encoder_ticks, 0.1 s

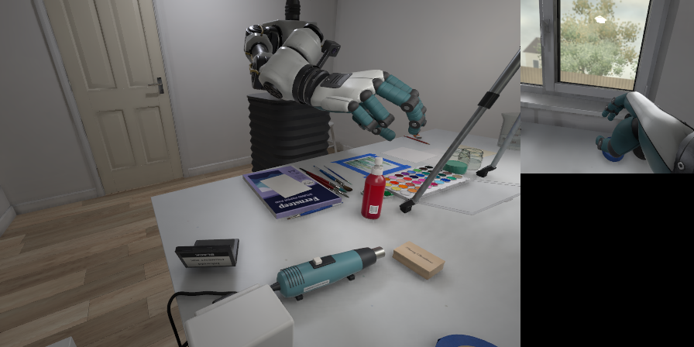R joints 66 21 40 58 -44 -15, 790 -344 1018, 51 50 -70, 85 -21 48, 37, tips 15 21 124, 24 72 125, 7 73 125, -10 41 66, -21 39 59. Torso joints 323. Camera 1019 -703 1108, -82 42 -39, 47 88 -4
2796,2284,2507,2709,1545,1873,37,15,21,124,24,72,125,7,73,125,-10,41,66,-21,39,59,323

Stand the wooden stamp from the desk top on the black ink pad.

2812,2273,2501,2657,1505,1915,36,15,21,124,24,72,125,7,73,125,-10,41,66,-21,39,59,323
